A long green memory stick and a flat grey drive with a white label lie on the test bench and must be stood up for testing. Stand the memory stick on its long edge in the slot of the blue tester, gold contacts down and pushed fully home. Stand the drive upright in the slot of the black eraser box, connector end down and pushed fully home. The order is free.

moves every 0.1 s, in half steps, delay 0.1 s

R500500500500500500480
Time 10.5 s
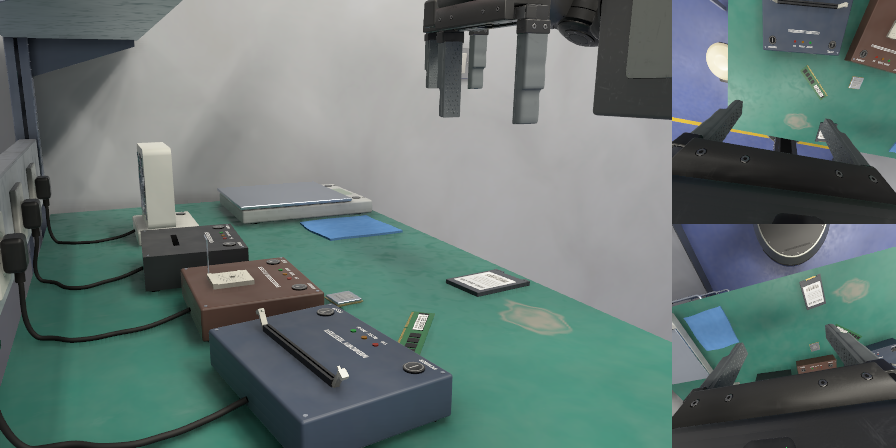C514 R544509491500600500537500407110e532434550 L535515398500600500462500593110e594435382

R501504498502506501500e503492497 L504500493
R501508496502516501500e507486490 L508500482
R500518492506532502500e513474479 L516500463
R502526488508550502500e520466464 L523500446
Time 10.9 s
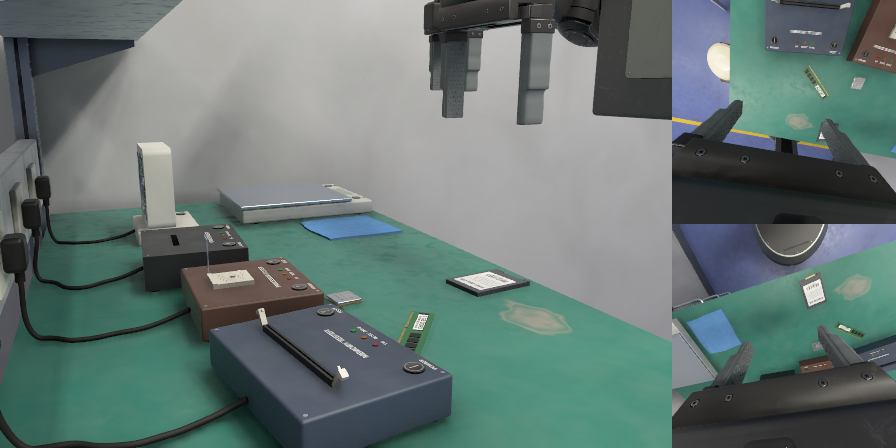C514 R544510491500600501531501405090e532433550 L536515396500600500462500593110e595435381

R501534484511562505500e527458448 L524500443
R502538482512568508500e530458436 L519498453
R501540484514570509500e524476430 L513500473
R500540487514570509500e511502432 L505500489
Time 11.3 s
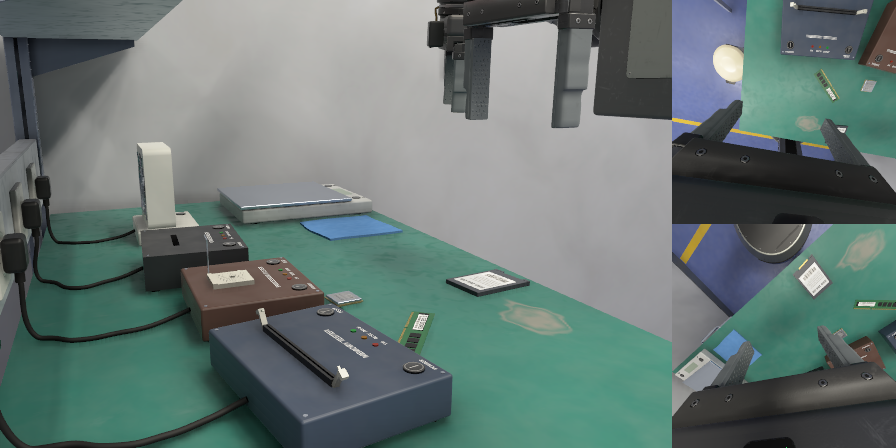C514 R544517488498600510489509401090e537425540 L540515386500600500462500593110e600434375

R500540487514570509500
R500540485514570509500e498528439
R501540484514568509500e507518437
R502542482514566509500e506522439
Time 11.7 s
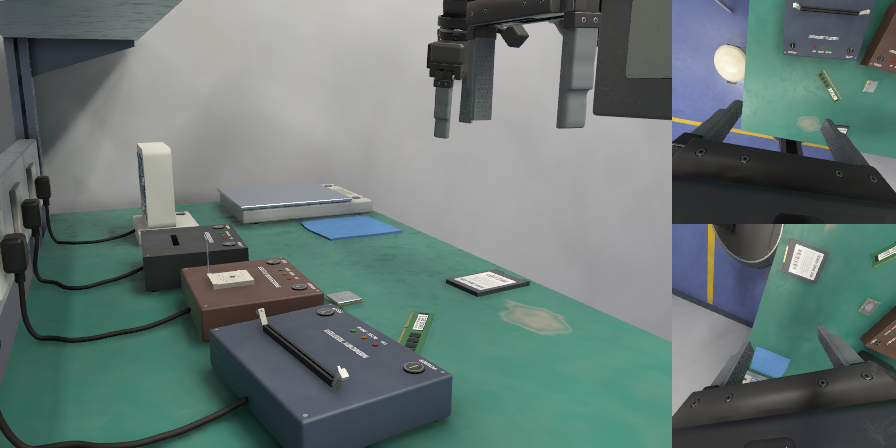C514 R544525485500598520444517419090e538428527 L540515386500600500462500593110e600434374

R502540480513566511500e500532448
R504542480512568508500e493544454
R502544482512568508500
R502546482513566506500
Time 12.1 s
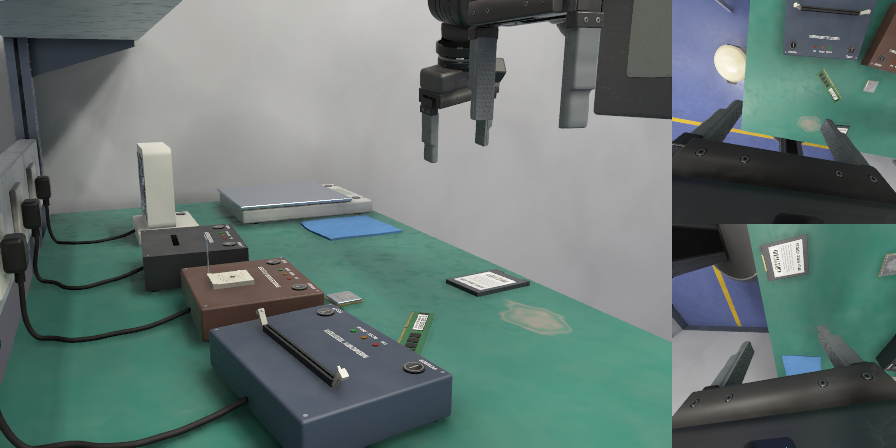C514 R545533481506596529413519454090e538434516 L541515386500600500462500593110e600434374

R505546478515566507500e503540457
R505546476515566507500e505540458
R506546475515564507500
R506548475515564505500
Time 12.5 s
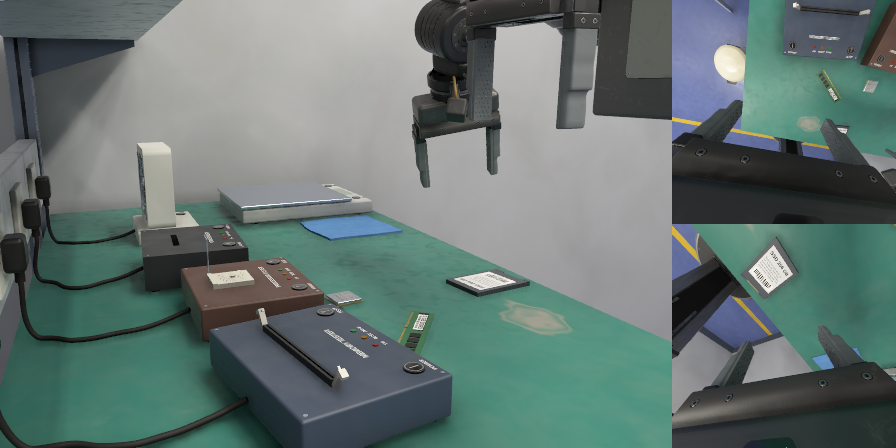C514 R545542477516593533401517500090e538443508 L540515386500600500462500593110e600434374

R504550474515566505500
R502552473515568505500
R503552470515566507500e498560479
R506554468515566507500e503552478
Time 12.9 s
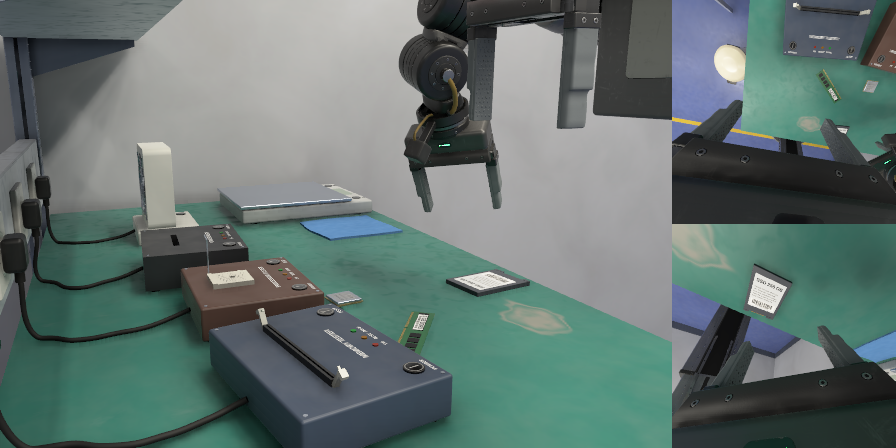C514 R546552471529590533412512545090e537456502 L540515386500600500462500593110e600434374

R506552468515566507500
R506552468513564506500
R502544473509554505500
R500532481505538504500
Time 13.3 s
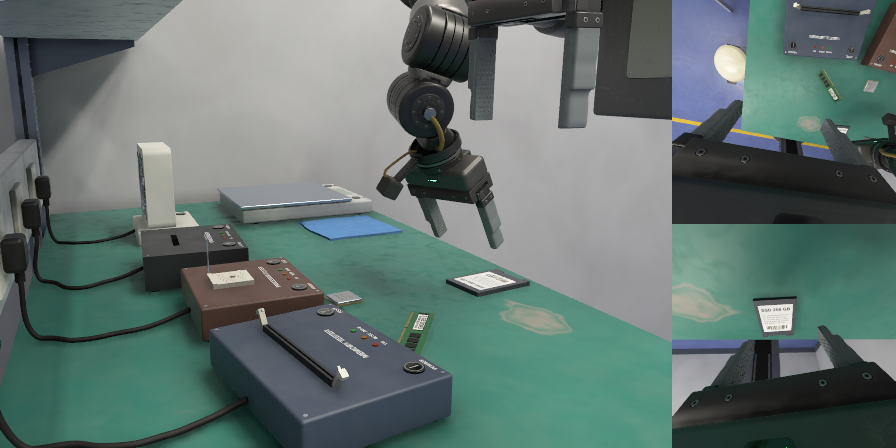C514 R547563465538588527439502579090e537467498 L541515386500600500462500593110e600434374

R499518489501522503500
hold
R501500498500502500500
hold
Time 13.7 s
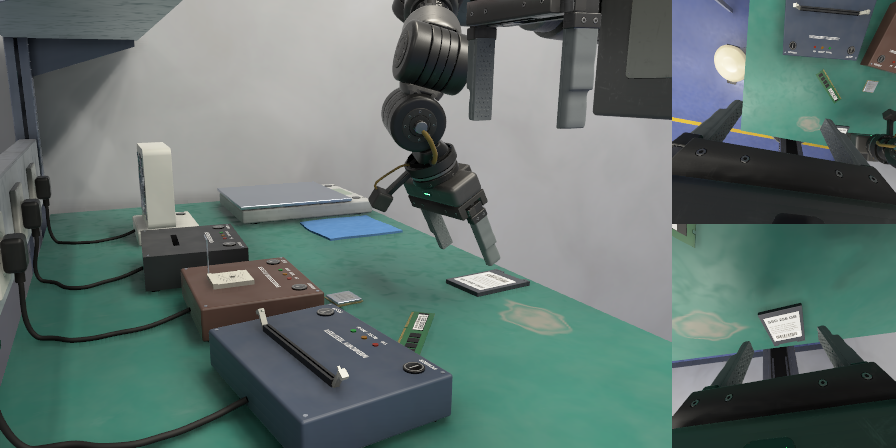C514 R547566463541588523451500587090e536473499 L540515386500600500462500593110e600434374

R500500500500500500500
hold
hold
hold
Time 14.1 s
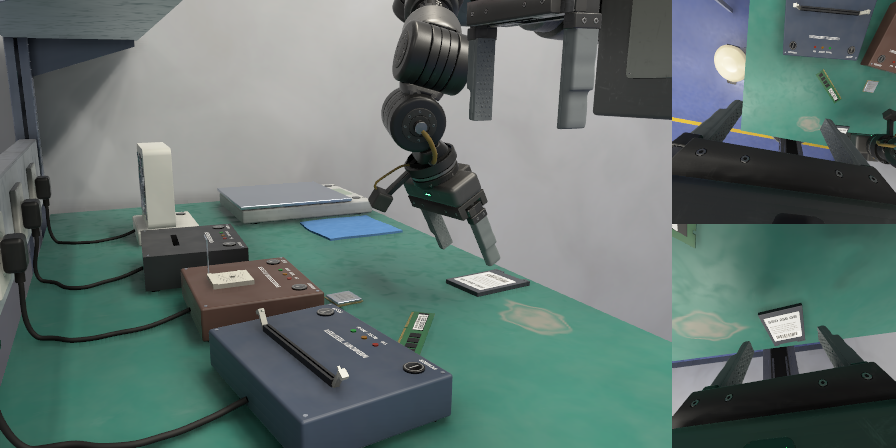C514 R547566463541588523451500587090e536473499 L540515386500600500462500593110e600434374

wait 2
R503510503
R505522504
R507536504
R507544504
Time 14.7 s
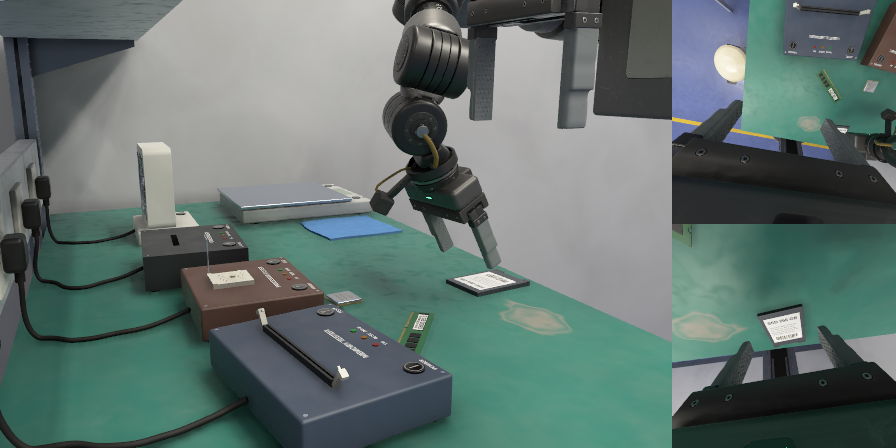C514 R547568463541588523451500587090e536474499 L540515386500600500462500593110e600434374

R507544504
R506536502
R502522501
R502514501
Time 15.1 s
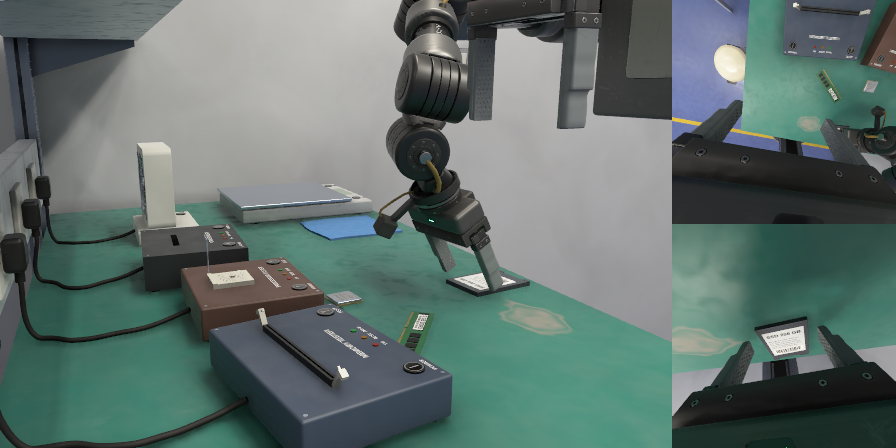C514 R549576464541588523451500587090e537480499 L540515386500600500462500593110e600434374

R499506502
hold
hold
R500500500
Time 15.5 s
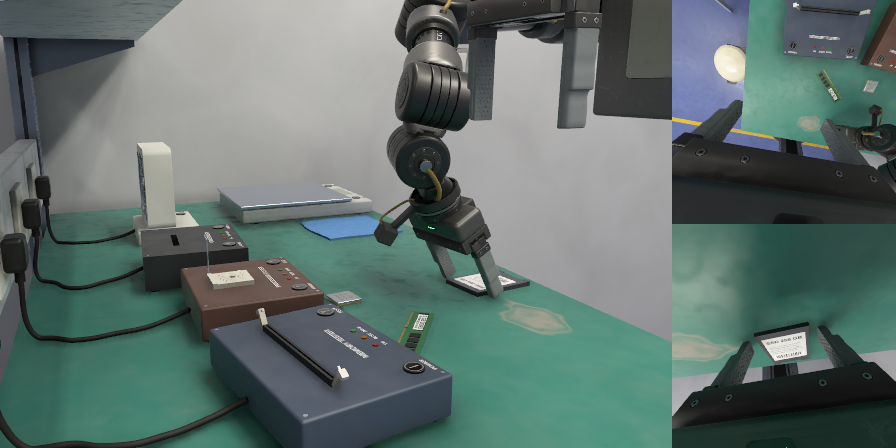C514 R549578464541588523451500587090e537482498 L540515386500600500462500593110e600434374

hold
R500500500500500500470
hold
hold
hold
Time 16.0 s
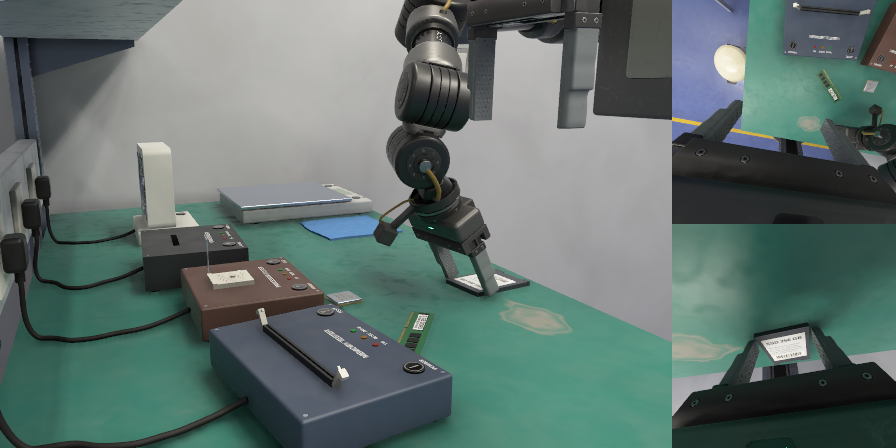C514 R549578464541588523451500587070e537482498 L540515386500600500462500593110e600434374

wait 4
R502490501
R500476500
R494458500499502502500
R484444503498502506500
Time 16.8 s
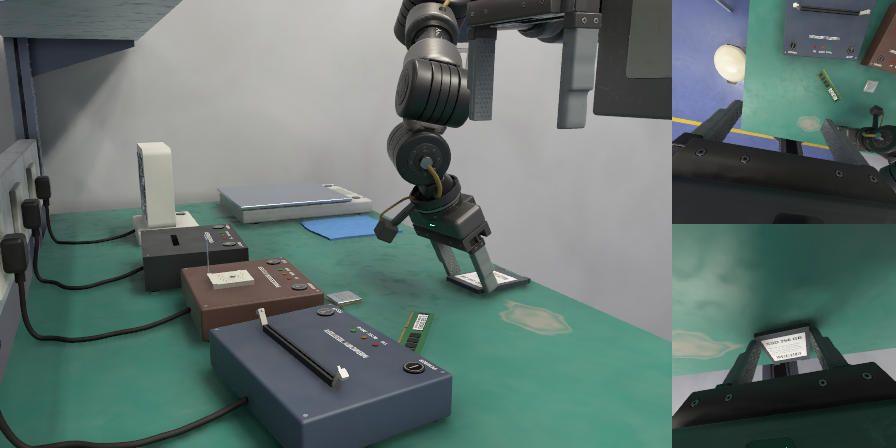C514 R549576464541588523451500587069e537480499 L540515386500600500462500593110e600434374

R458444506492504512500
R427450511487504521500
R399456515483506528500
R383458518479506533500
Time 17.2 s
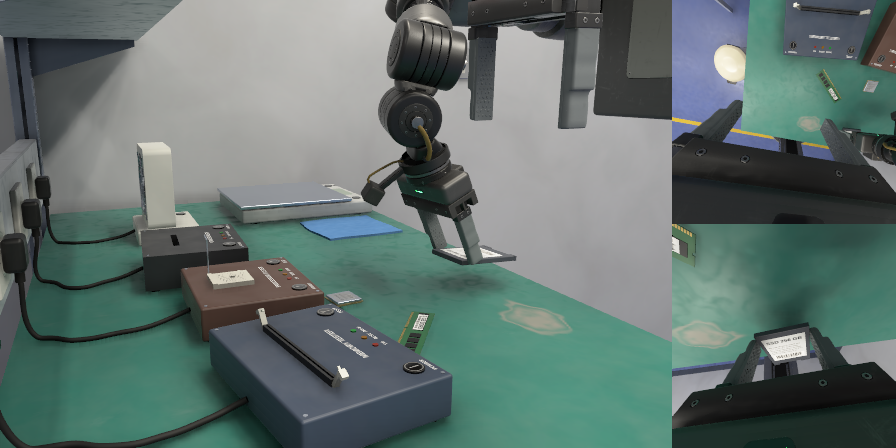C514 R541566465534592518453500588069e533471506 L541515386500600500462500593110e600434374

R381458519479506535500
R381454517479504535500
R383452518479504535500
R383452518478502537500e488460565
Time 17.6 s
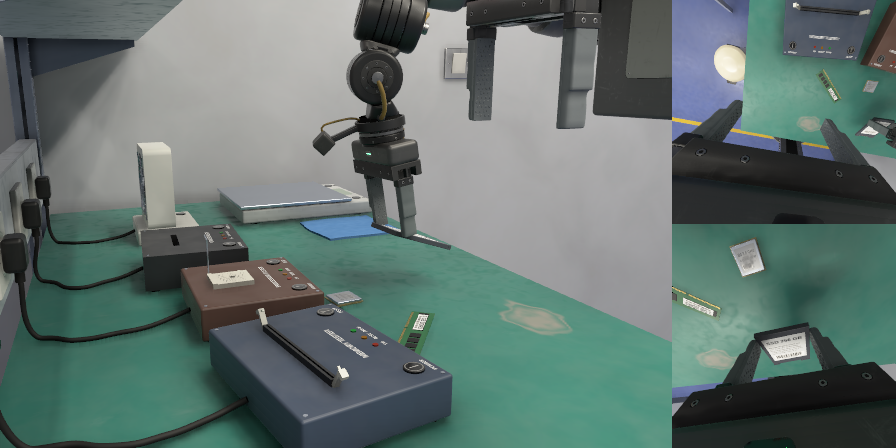C514 R518557469512599503456502590069e528462519 L540515386500600500462500593110e600434374

R383454518477502539500e490466566
R383452520477502539500e492472567
R380456521479504542500e493482569
R378460521478504543500e493492563
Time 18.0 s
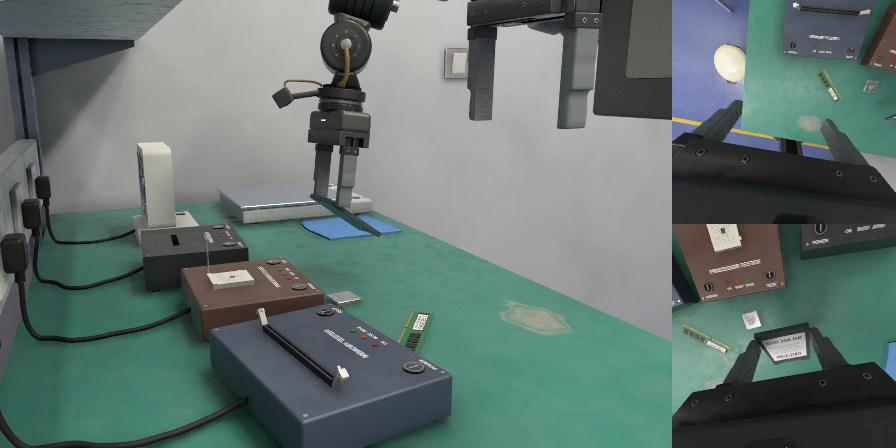C514 R494548472486598488456505590069e526455533 L540515386500600500462500593110e600434374

R376466520477506547500
R376470520479506548500
R378480523479508552500
R374488521479510554500
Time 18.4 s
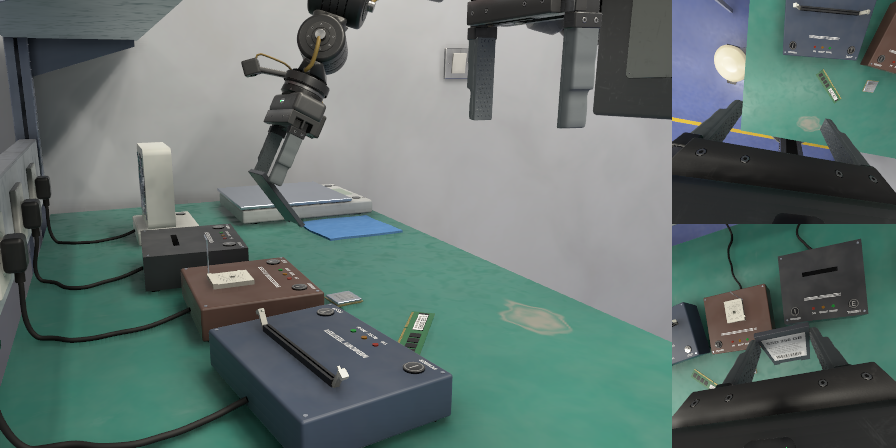C514 R470541476457587476458505591069e524455544 L540515386500600500462500593110e600434374

R371498523480512559500e489570536
R378502523481512559500
R403504522486512550500
R434504515491508535500e498556506
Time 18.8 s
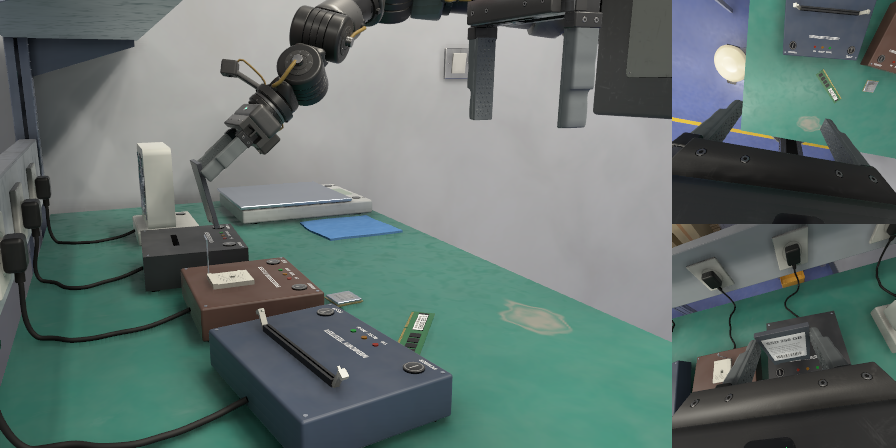C514 R445539481427561470464502593069e523467551 L540515386500600500462500593110e600434374

R469502507494504519500
hold
hold
hold
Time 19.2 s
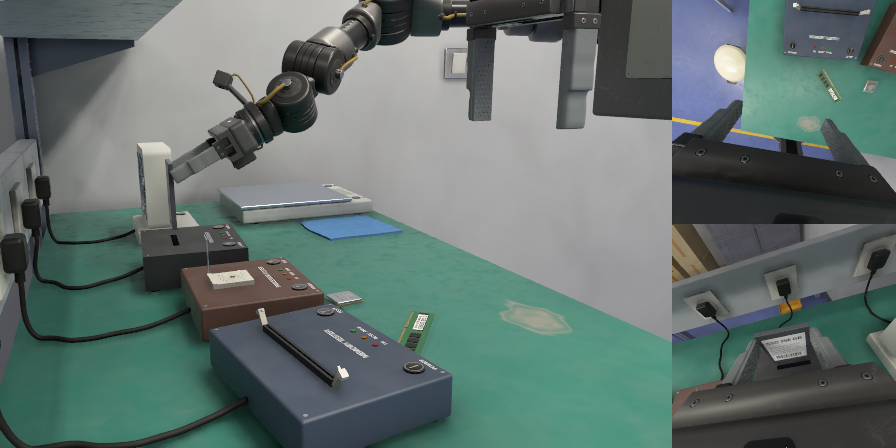C514 R436540483417547471467500595069e522474552 L540515386500600500462500593110e600434374

hold
hold
hold
R501500498
hold
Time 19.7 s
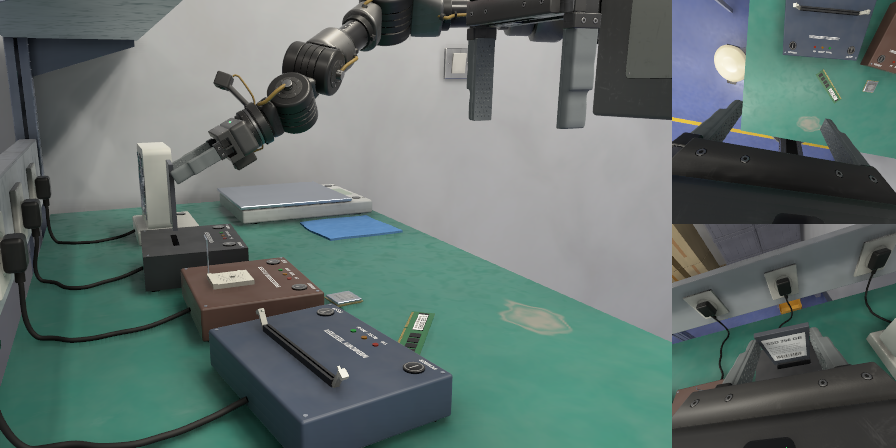C514 R437540483417547471467500594069e522474551 L540515386500600500462500593110e600434374

R501500498
hold
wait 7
R500506500
R500514500501500503500
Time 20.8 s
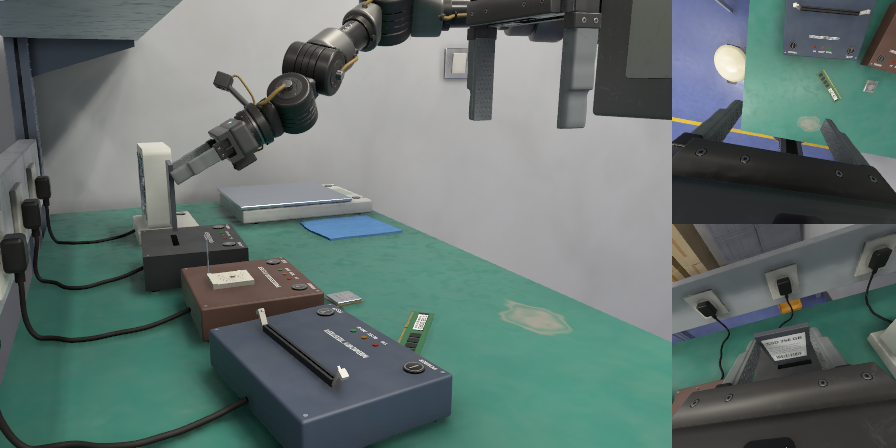C514 R437540482417547471467501594069e522474551 L540515386500600500462500593110e600434374

R501522503
R501524503
R501526503
R500524500
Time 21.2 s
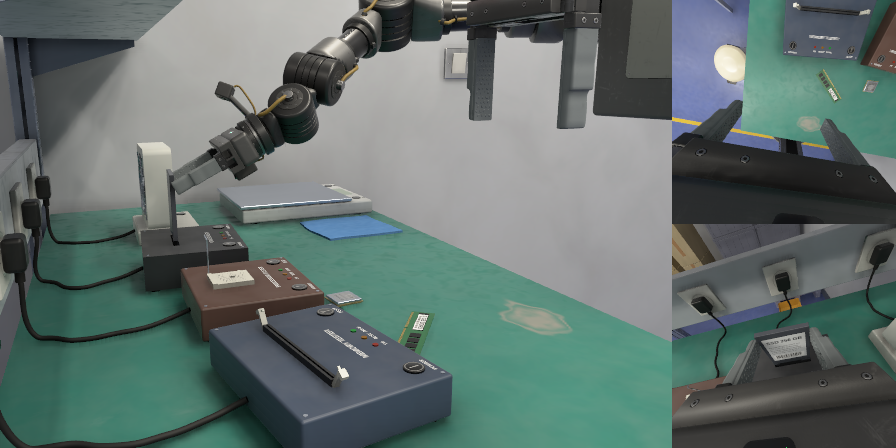C514 R437545483416547471467500594069e522477551 L540515386500600500462500593110e600434374

R500518500
R500512500
R502508501
hold
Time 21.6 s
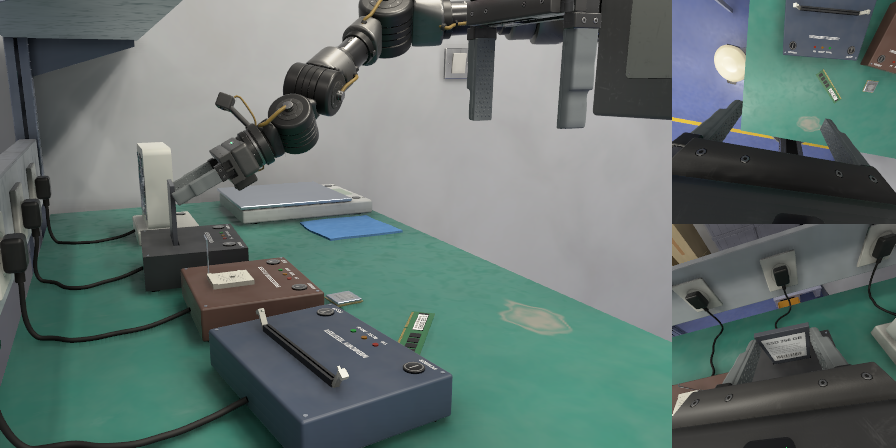C514 R436548483416547471467500594069e522480550 L540515386500600500462500593110e600434374

hold
R500498500
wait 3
R500498500
R499496502
hold
hold
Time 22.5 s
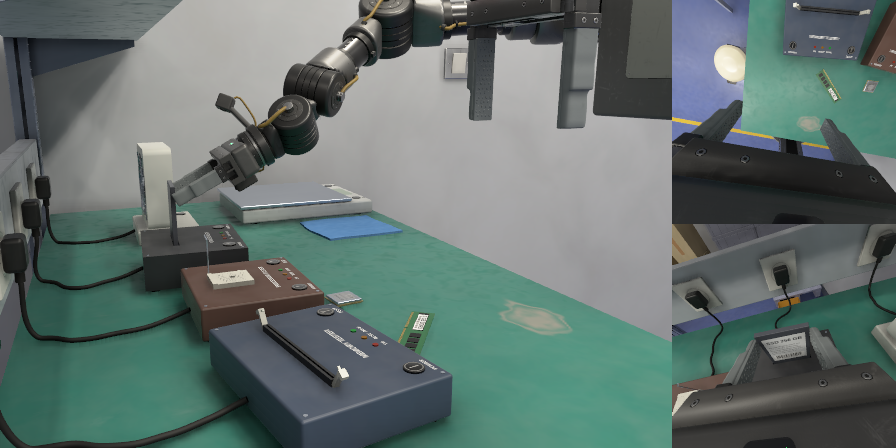C514 R436548483416547471467500594069e522480550 L540515386500600500462500593110e600434374

hold
R502500501
R502504501
R502510501
R501512498
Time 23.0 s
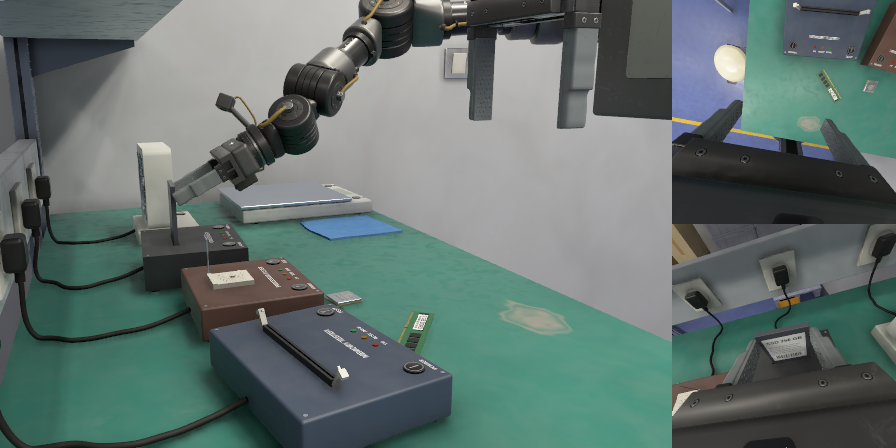C514 R437548483416547471467500594069e522480550 L540515386500600500462500593110e600434374

R501512498
R500512500
R499512502
R500512500
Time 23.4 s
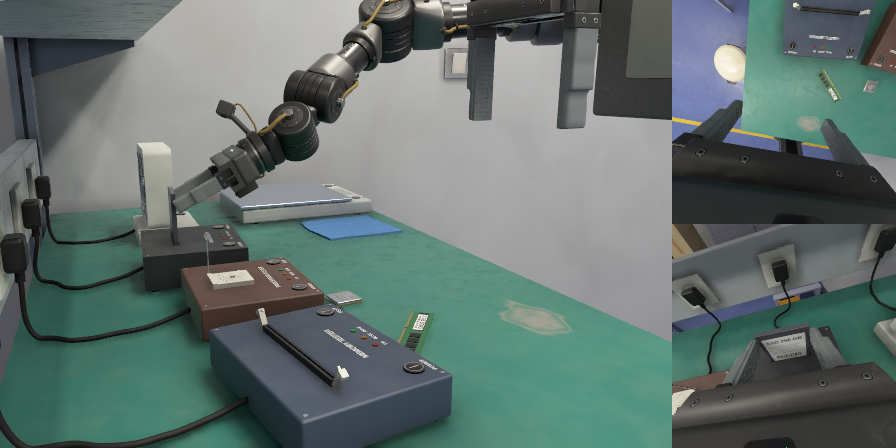C514 R437551483416547471467500594069e522482549 L540515386500600500462500593110e600434374

R502512501
R502512501
R500510500
R500510500
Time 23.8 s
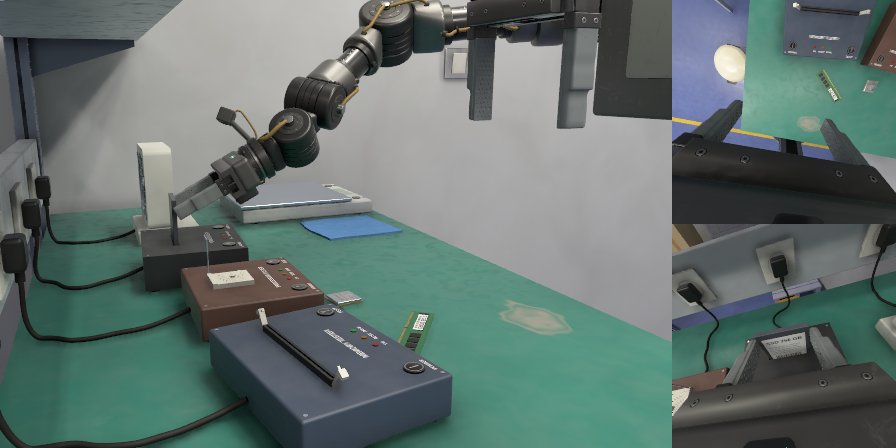C514 R437554483416547471467500594069e523484549 L540515386500600500462500593110e600434374

R500512500
R502512501
R503514499
R503518499
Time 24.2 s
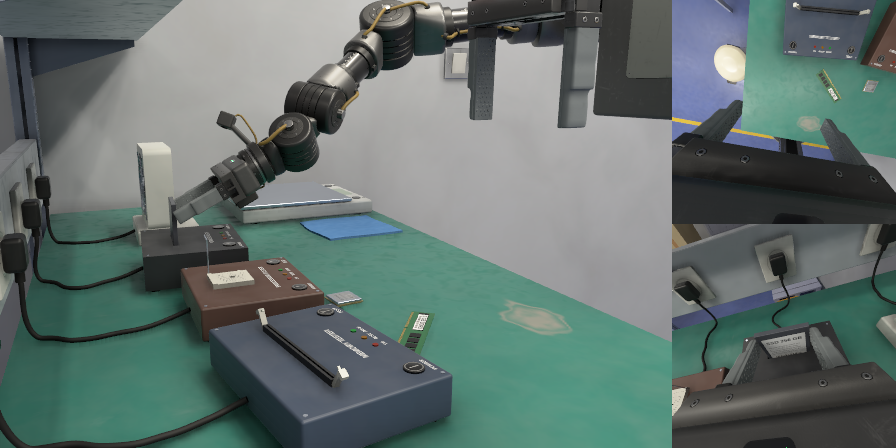C514 R436555483416546471467500594069e523485548 L541515386500600500462500593110e600434374

R503524499
R503526499
R502526501
R500502500501500496500
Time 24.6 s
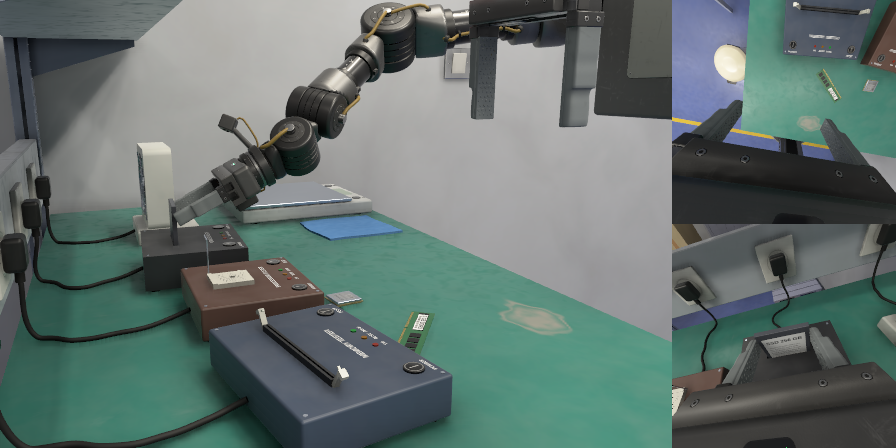C514 R436556483415544471467500595069e523486548 L541515386500600500462500593110e600434374

hold
hold
hold
hold
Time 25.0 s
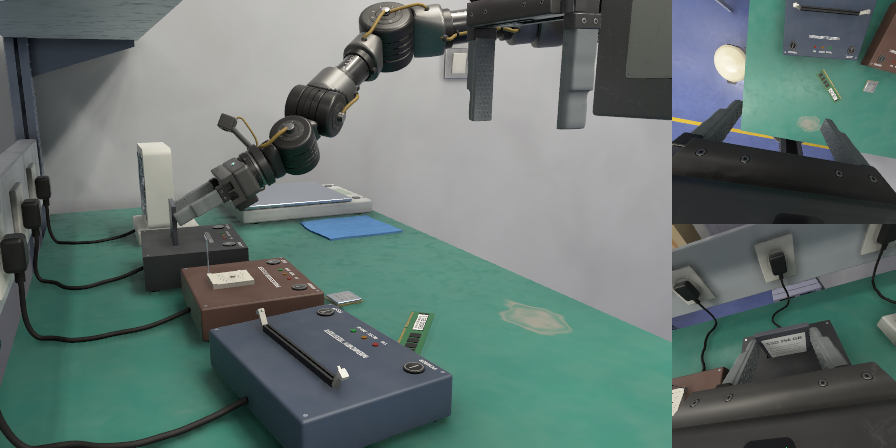C514 R436556483416545471467500595069e523486548 L540515386500600500462500593110e600434374

hold
R503502499
R503500499e501502504
Re501504504
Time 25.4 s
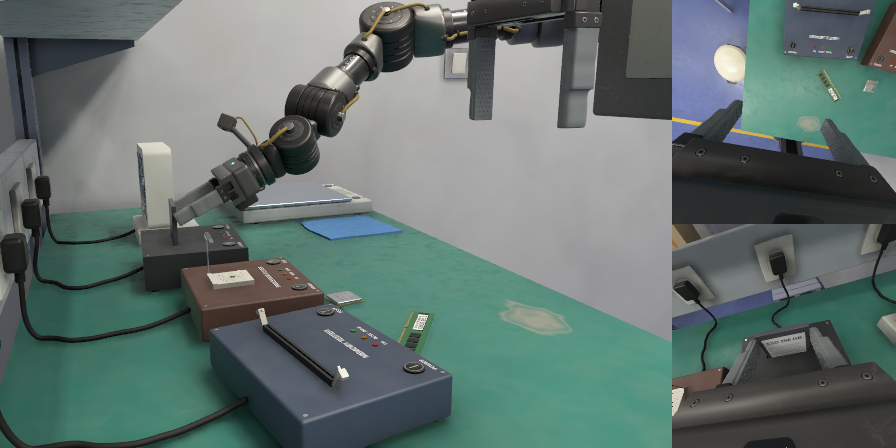C514 R436556483416546471467500595069e523486548 L540515386500600500462500593110e600434374

R503500499501500498500
hold
hold
R503500499501500498521
hold
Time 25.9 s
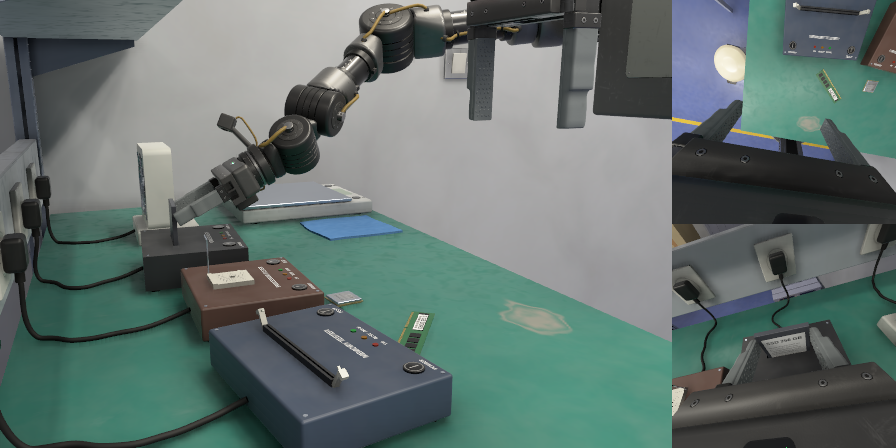C514 R436556483416546471467500595069e523486549 L540515386500600500462500593110e600434374

hold
R500498500
hold
hold
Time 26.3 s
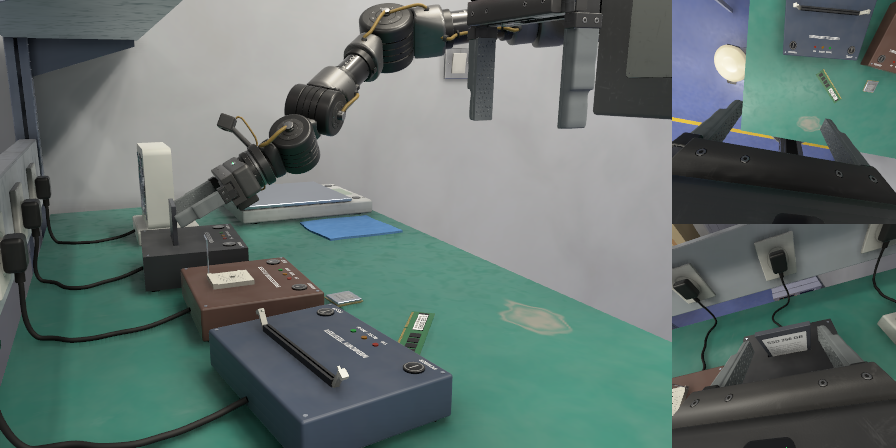C514 R437556483416547471467500595090e523486548 L540515386500600500462500593110e600434374

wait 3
R510490503 L499506504500510500460
R521476507 L497516510502522501460
R536456513 L497528518502540501460
R549444517 L495538524503554503460
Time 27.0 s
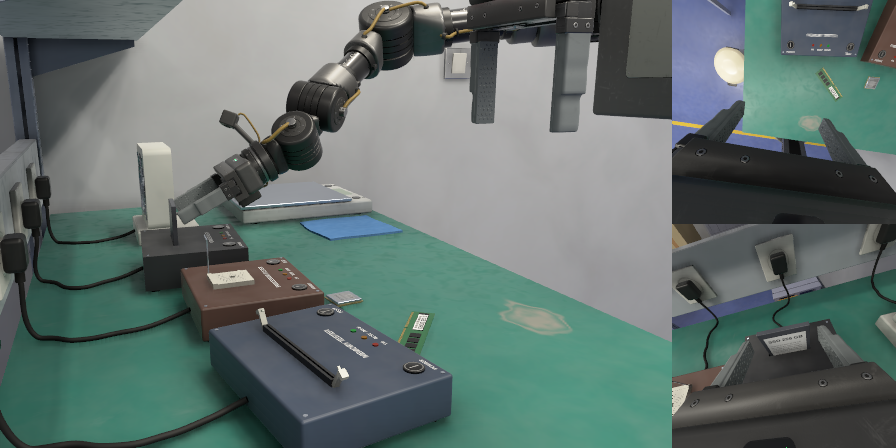C514 R438554483416546471467500595090e523484551 L540517387500600500469500595097e600435374

R560440515495494494500 L492544527501564504467
R565450508490488486500 L490548526501568504500
R569470494481480475500 L489552528501568503500e481516513
R574490483473474464500 L487552527499566502500e480516517
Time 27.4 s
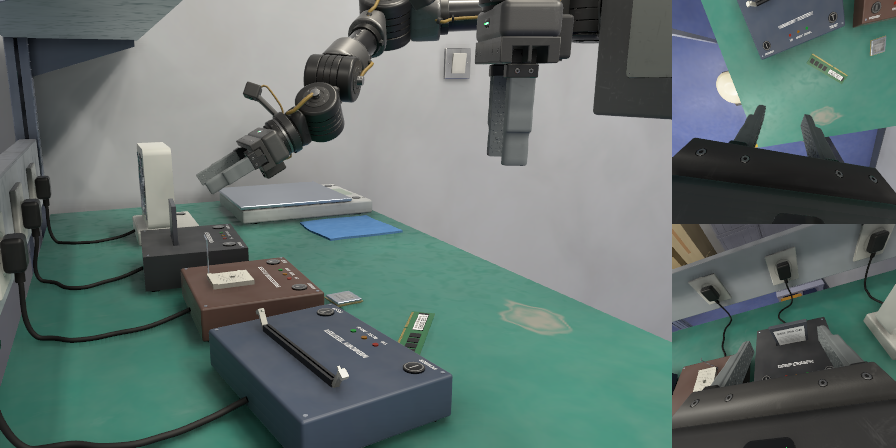C514 R449543486419549467464504593090e523475563 L539525391498600502509498600050e597438374

R584504472468468454500 L485554529497566501500e476518522
R590510467466466449500 L485554529497566503500e473530519
R597514463464464449500 L482554530497564501500e471536520
R604514461460464446500 L482556530496562501500
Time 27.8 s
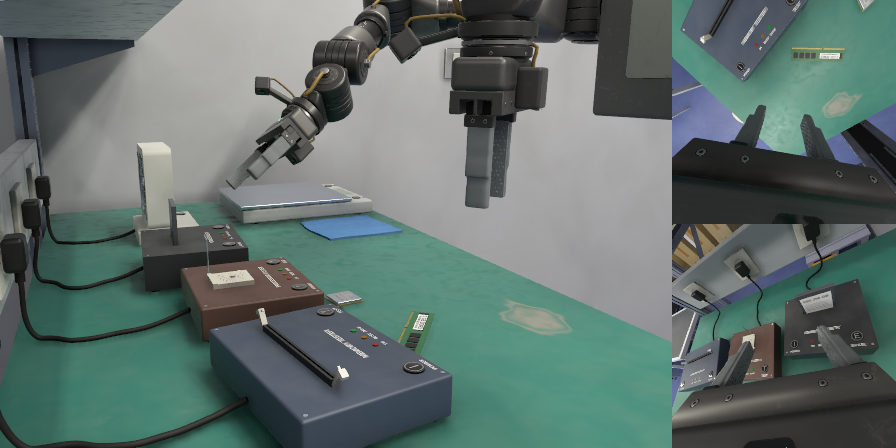C514 R465542481443558443452533581090e526474574 L536535397498600501552500585050e593442378

R609512461458466445500 L479558533496562501500e465540531
R608510464459466443500 L478560537494564500500e463546537
R605506466458466445500 L476562543496568499500e464548541
R602502469459468450500 L476564545496570499500e465550544
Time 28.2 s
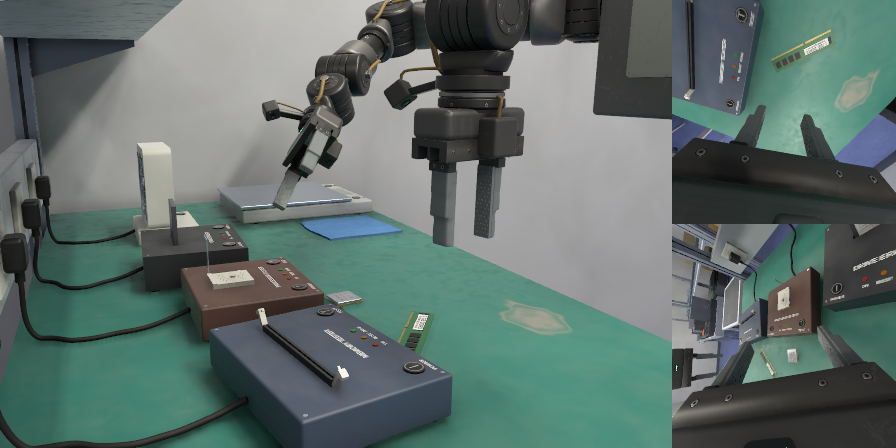C514 R486545474479554418455569557090e528481581 L532547403499600499583502555050e586451384

R601498473459468450500 L474564549498572499500e466550548
R600494477459468451500 L475562553501570498500e468556549
R599490479459466451500 L477558554501568498500e471554552
R598488482461464452500 L478554552503564499500e476554549
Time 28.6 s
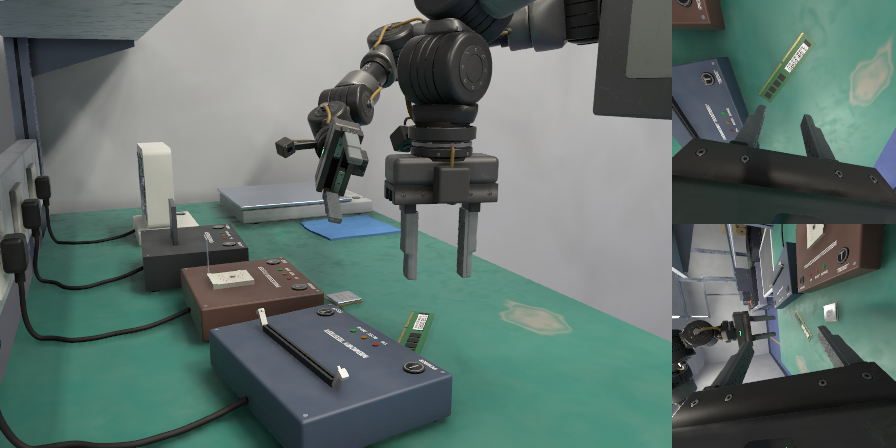C514 R505544468513530406474593526090e530493582 L527560413499600498600501510050e579461394

R579488487468470461500 L482542543502550501500e483540541
R555492492477478472500 L489528528502532501500e490524526
R529494494488488486500 L496512513502516501500e496510513
R513500498 Le499508502
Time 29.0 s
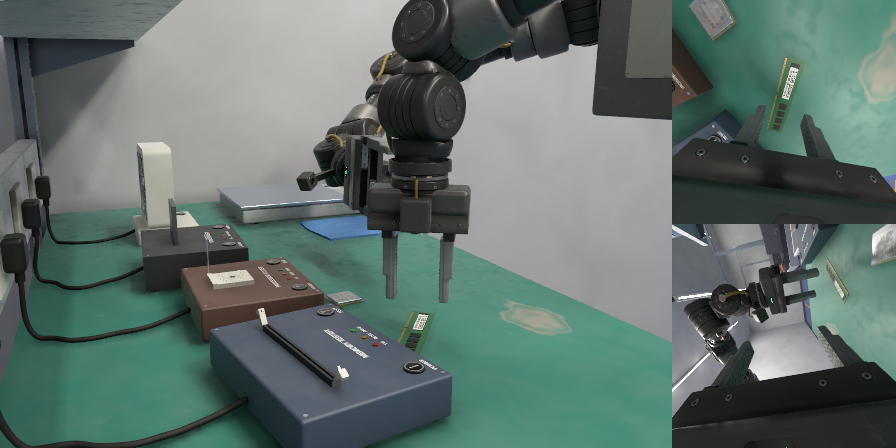C514 R520542465536503407497600503090e532505578 L523568422500600500597500475050e575469402

hold
hold
hold
hold
